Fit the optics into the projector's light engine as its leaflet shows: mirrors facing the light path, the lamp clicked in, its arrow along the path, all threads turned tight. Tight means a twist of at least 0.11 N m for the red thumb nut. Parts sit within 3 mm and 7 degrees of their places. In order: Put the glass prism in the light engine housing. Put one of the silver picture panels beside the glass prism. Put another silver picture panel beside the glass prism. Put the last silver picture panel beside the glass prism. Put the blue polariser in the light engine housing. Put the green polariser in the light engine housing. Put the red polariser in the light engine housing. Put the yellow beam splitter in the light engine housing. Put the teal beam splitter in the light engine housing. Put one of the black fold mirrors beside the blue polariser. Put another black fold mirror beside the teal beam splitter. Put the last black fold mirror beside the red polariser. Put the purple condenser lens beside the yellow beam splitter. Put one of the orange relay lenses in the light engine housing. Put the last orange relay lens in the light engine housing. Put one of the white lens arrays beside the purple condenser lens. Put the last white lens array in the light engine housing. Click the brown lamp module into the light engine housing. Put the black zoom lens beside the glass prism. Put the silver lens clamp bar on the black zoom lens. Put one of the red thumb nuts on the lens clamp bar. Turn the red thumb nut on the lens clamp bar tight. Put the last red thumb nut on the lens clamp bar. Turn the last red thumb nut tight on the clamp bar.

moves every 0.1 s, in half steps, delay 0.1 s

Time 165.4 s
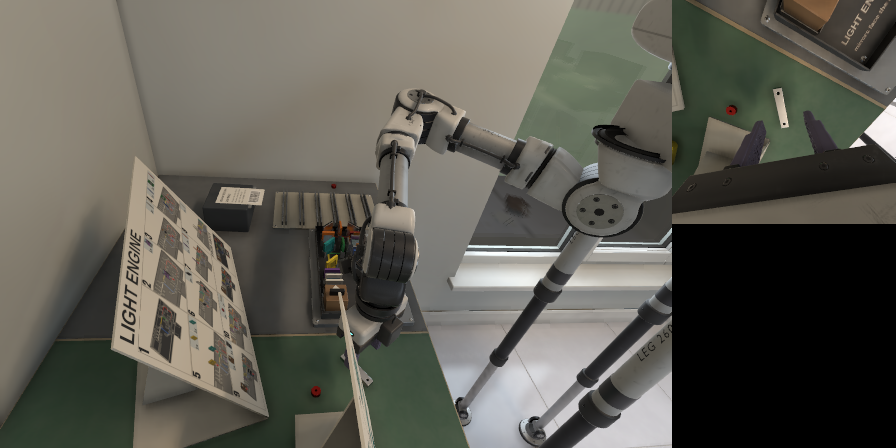C537 R526641340500600499571501570053e545564427

R497548499e495520496
R498540501
R500528500
R500516500
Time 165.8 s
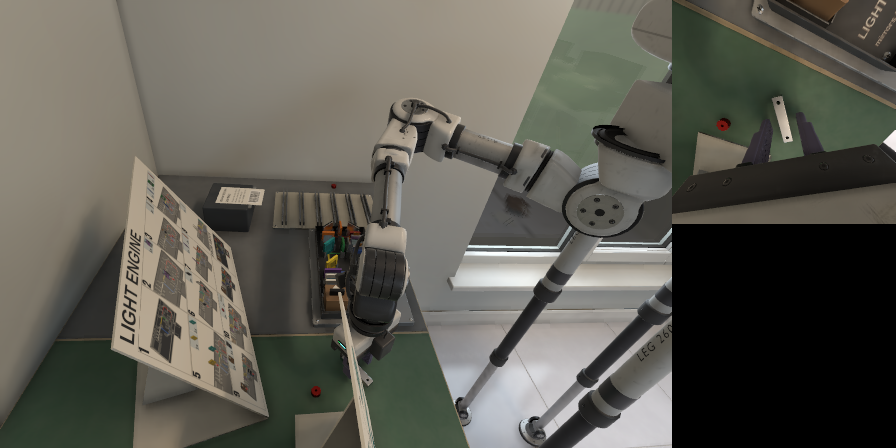C537 R525650340500600499573501568032e544568426

R500508500
hold
hold
hold
R500502500500500500468
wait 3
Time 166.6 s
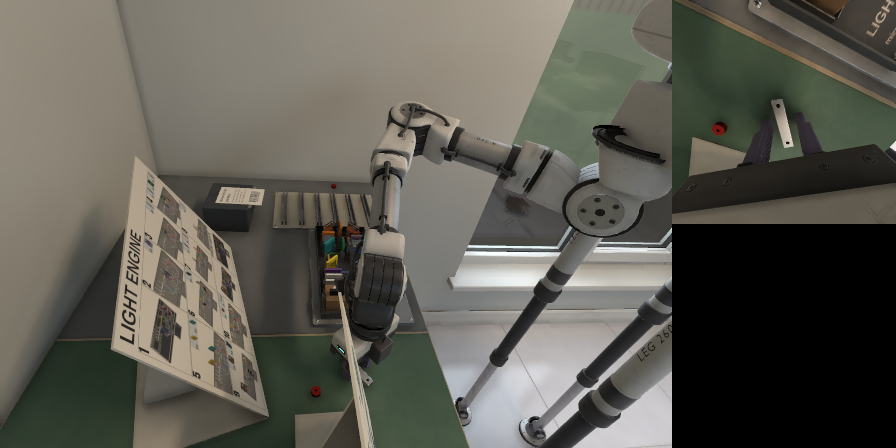C537 R525652340500600499573501568032e544570425

hold
hold
hold
hold
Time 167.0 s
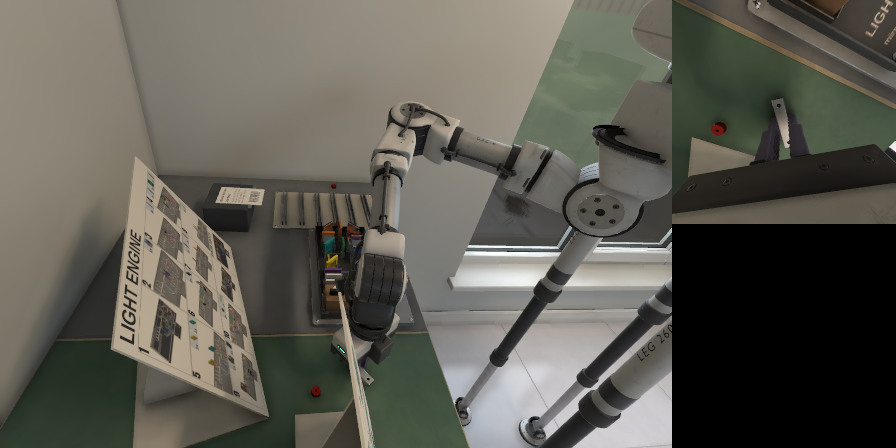C537 R525652340500600499573501568013e544570425

R499490498
R499472498
R500442500
R501412502e511452509
R506400520500506500500e524442525
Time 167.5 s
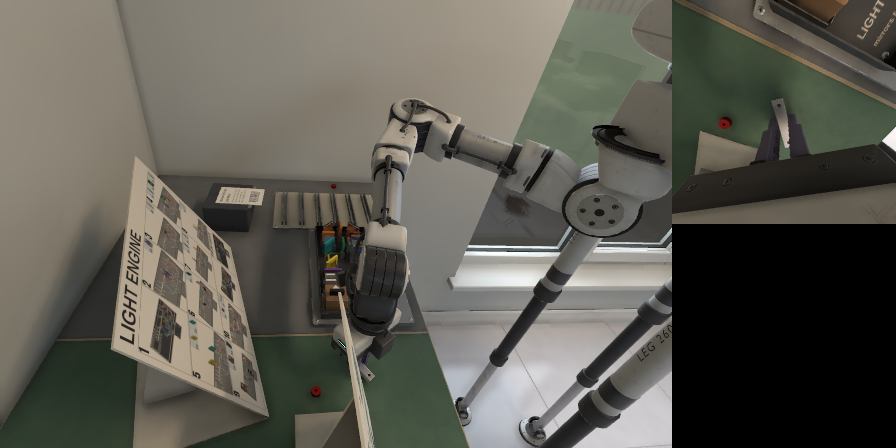C537 R525647340499600499573501568013e544567426

R513410556502514499500e545442549
R523438593501522497500e568460577
R529470615499526498500e589480597
R529492627500530500500e603490600
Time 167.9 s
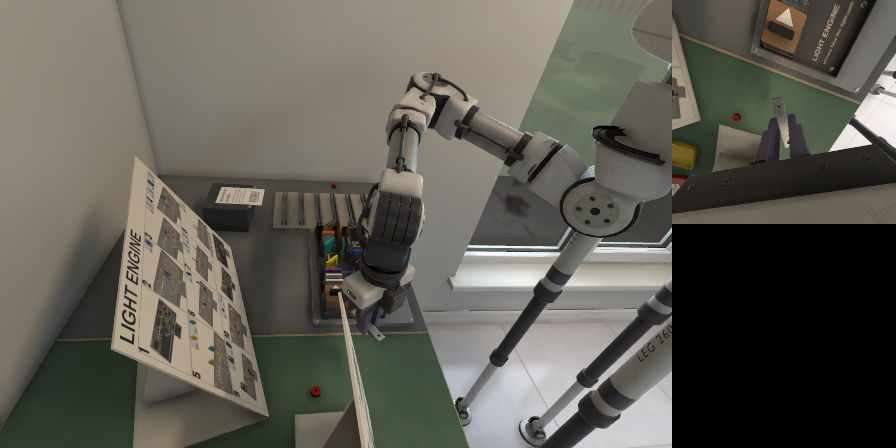C537 R527629350499600499579501561013e553556436

R530500629502530499500e610496593
R530502629502530499500e618496583
R530502629502530499500e626494574
R530502631502530499500e630498562
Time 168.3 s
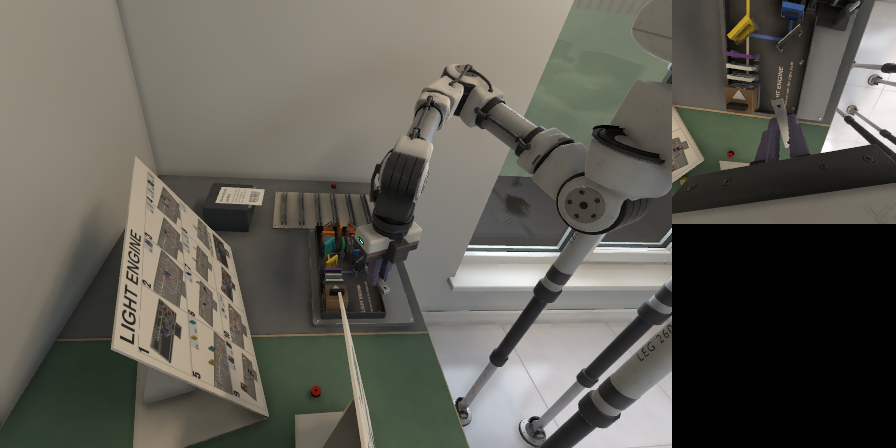C537 R533628376499600499590501543013e576555455

R530502629501530497500e630502551
R530502624499530498500e624500535
R528502618500528500500
R523508595502522499500
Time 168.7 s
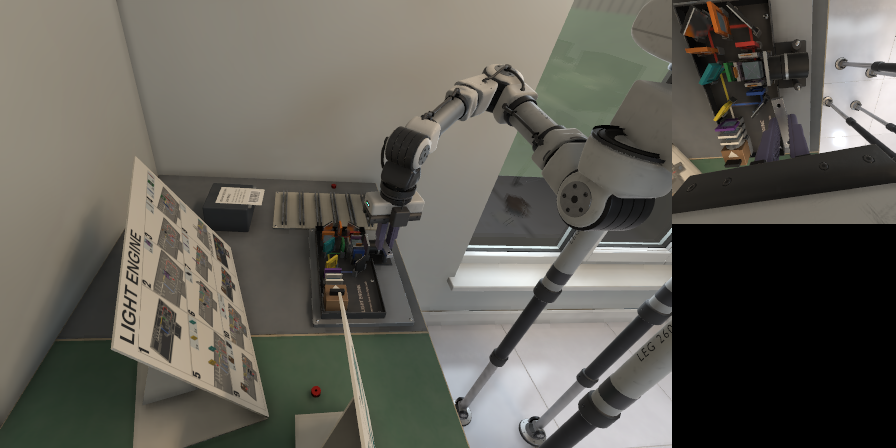C537 R540628402500600499597500523013e603555466

R515518562502514499500
R507522532502508499500
R502514511
hold
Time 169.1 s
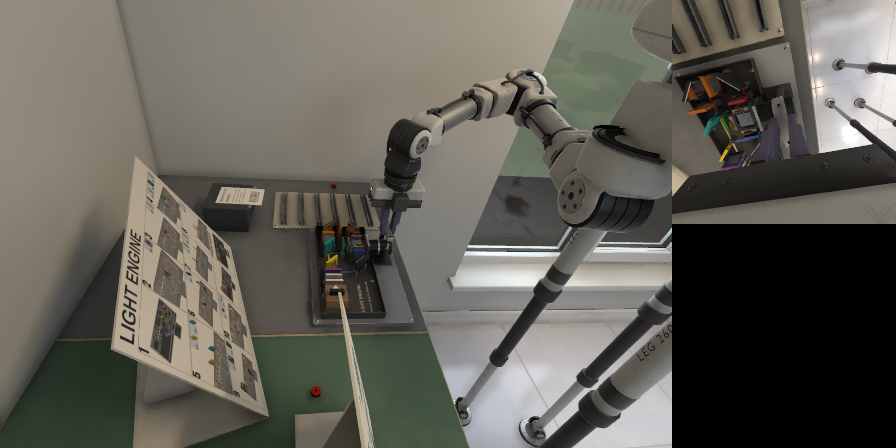C537 R543631417500600499599500511013e616557468

hold
hold
R500500500
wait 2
R501510497500502500500
R499518496
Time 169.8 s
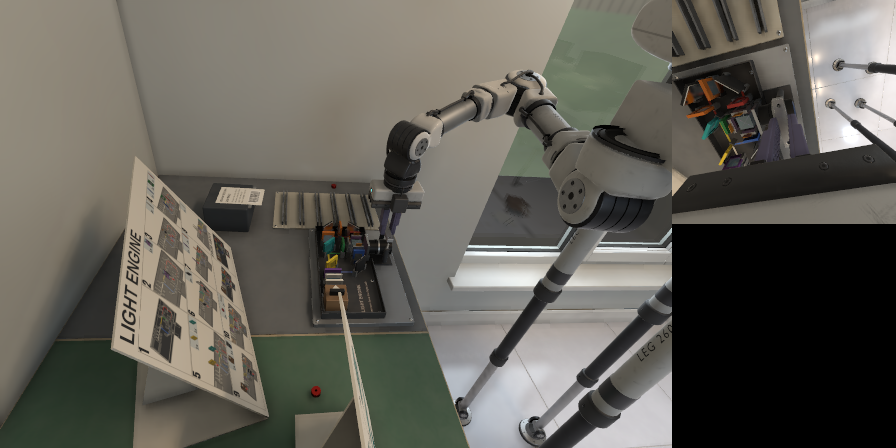C537 R543631417500600499599500511013e616557468

R501524497500502500500
R502524499
R500522500
R500518500e498502501
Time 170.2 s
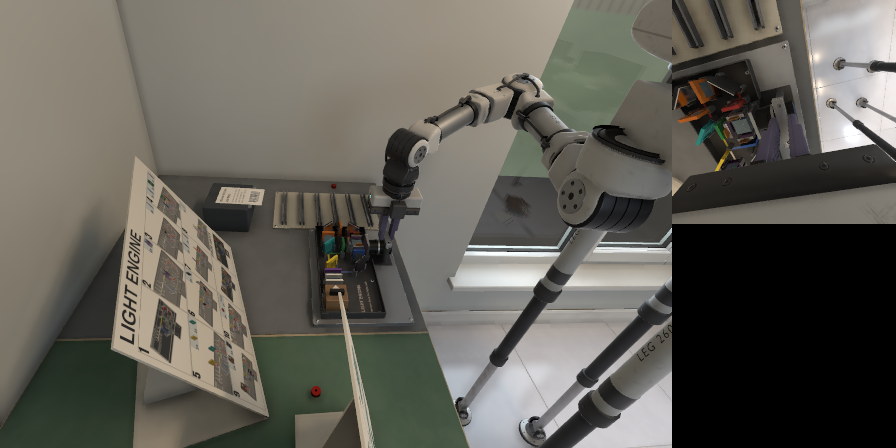C537 R543636416500600499600500510013e615559469

R500510500
hold
R500506500500500500500
hold
R500506500500500500520
hold
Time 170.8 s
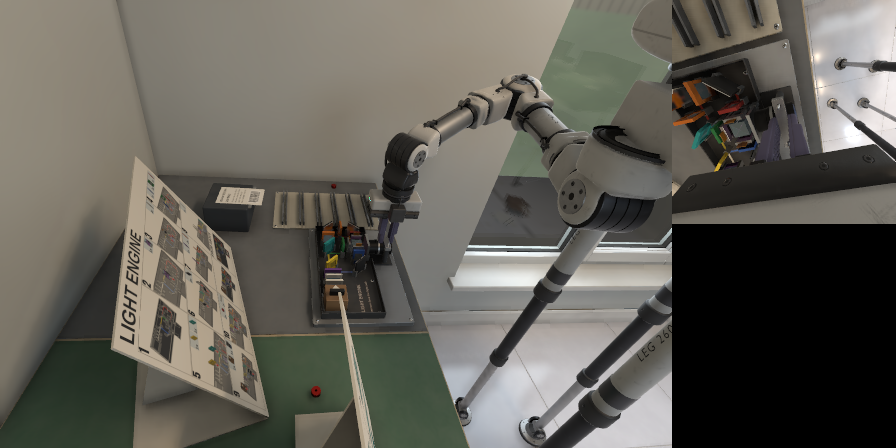C537 R543638416500600499600501510013e614560469

hold
hold
hold
hold
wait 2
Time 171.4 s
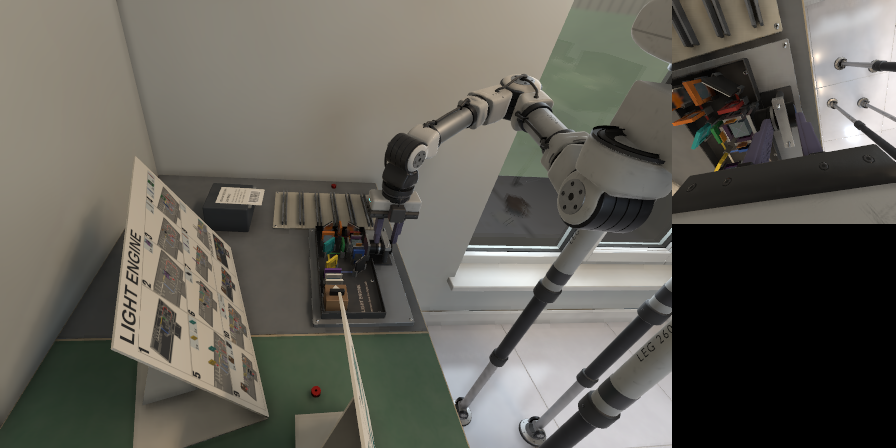C537 R543638416500600499600500510033e614560469

R500502500
R500484500
R499466496500496500500
R492458477503470501500
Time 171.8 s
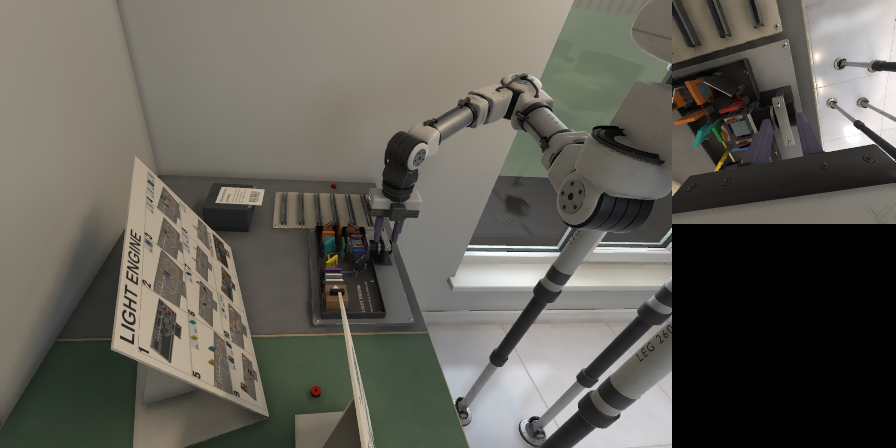C537 R543636416500600499600500510033e614559469

R481464453504442502500
R470480433504420502500e430490489
R466492427506410501500e415496484
R465498422507404503500e413500481
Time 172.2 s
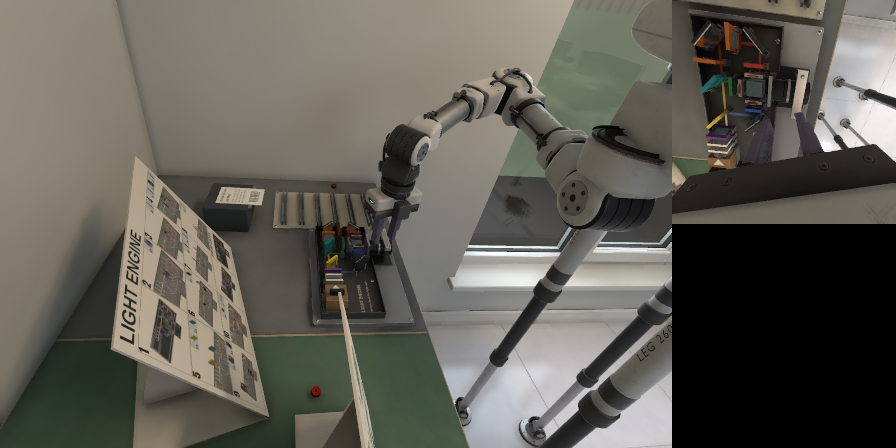C537 R539630406498600501586501551033e607557467

R464500421503404505500e417508476
R463500419502404506500e419512472
R463500419502404506500e423512472
R465500418503404508500e427514469
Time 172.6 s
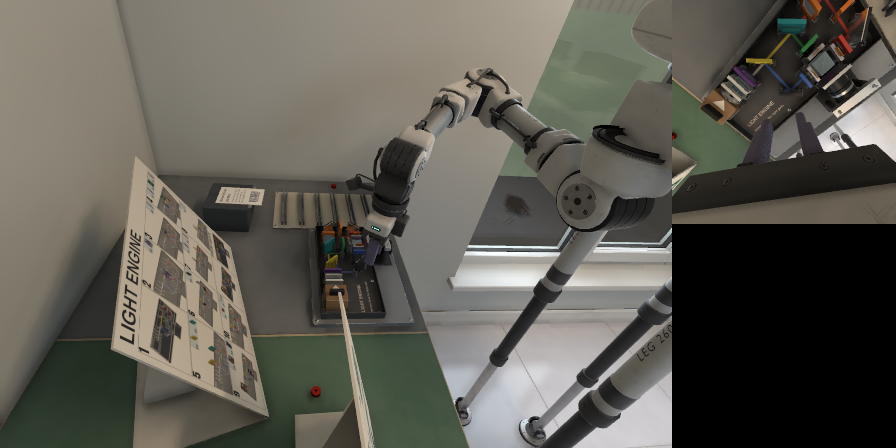C537 R531629390493600501534501594033e589558462

R466500420500404507500e432516466
R466498420500404507500e436514466
R465498418497404507500e440514463
R466498417497404507500
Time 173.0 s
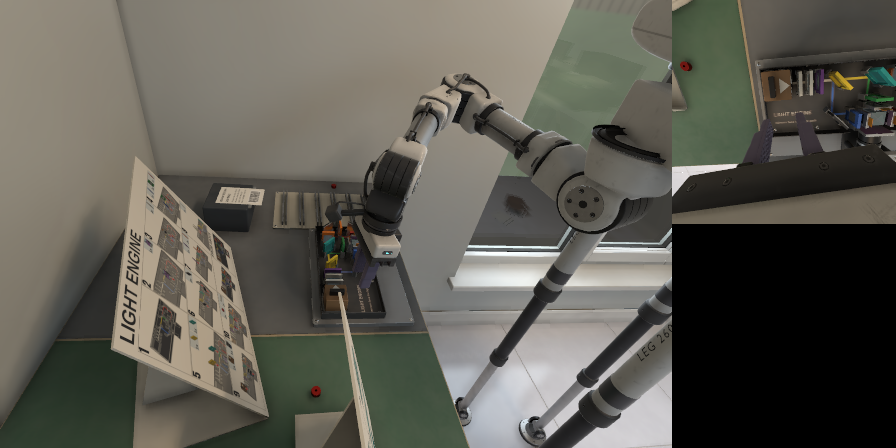C537 R524629373489599496466500594033e574560456

R468498416496404505500
R469498417496402505500e441524455
R469500417495402503500e442524452
R469500417493404504500e444526448
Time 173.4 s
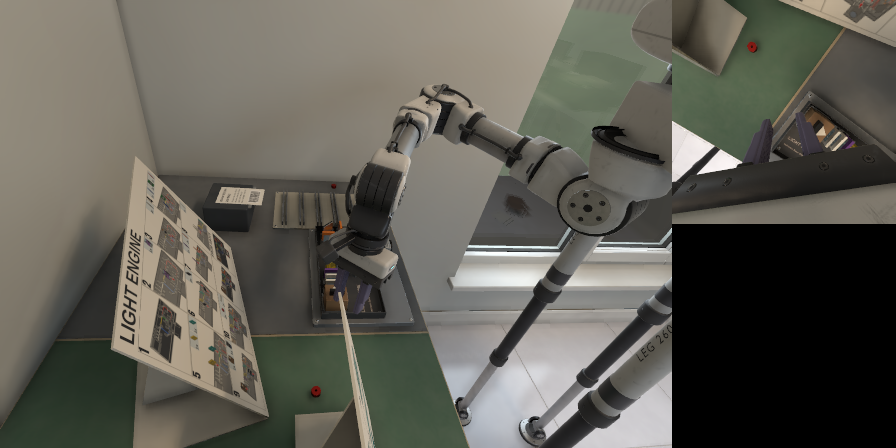C537 R518629356492599486414500551033e562565447

R472500418492404503500e443528439
R473500420494404502500e442528431
R471502421496404501500e442526423
R473520427498410501500e445528421
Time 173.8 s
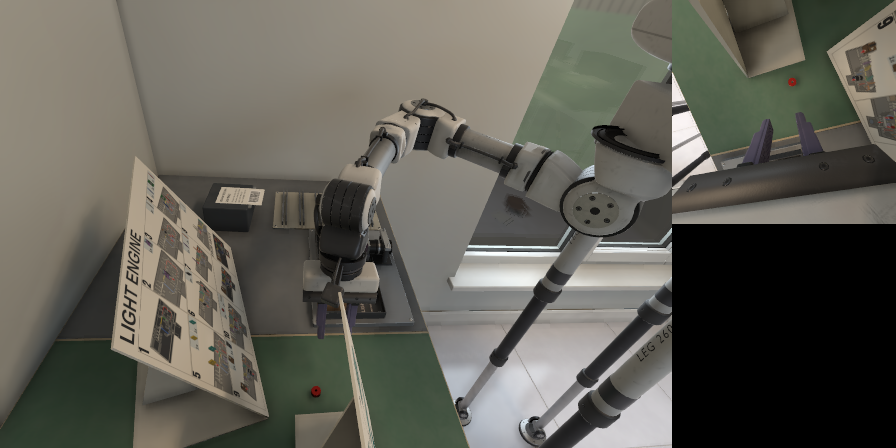C537 R512629339504598480401500485033e550570435

R477540436498422501500e456526426
R485550459498450501500
R493548483499476503500
R498528497
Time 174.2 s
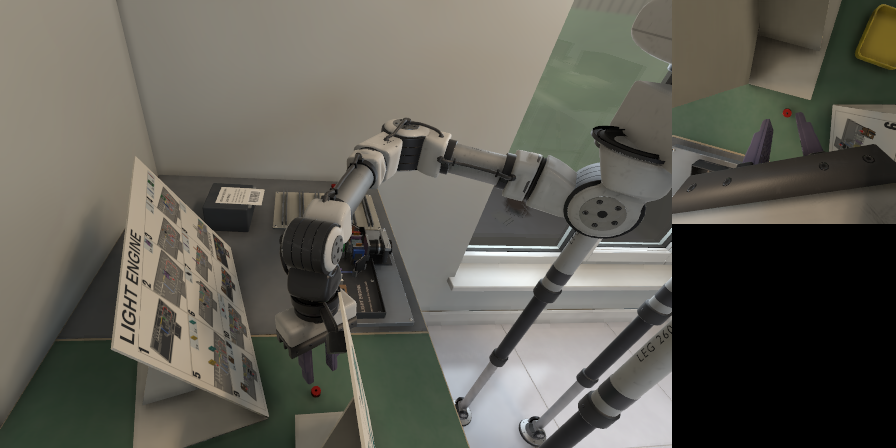C537 R507637328513598482419500442033e540576420

R500512500
hold
hold
hold
R498516501
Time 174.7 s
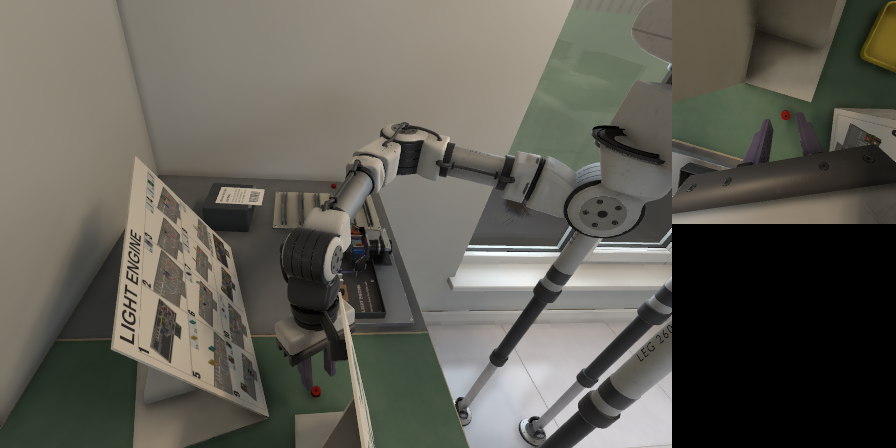C537 R507640328512598482419499441033e540578419

R497532502
R497546502
R498546501
R500542500
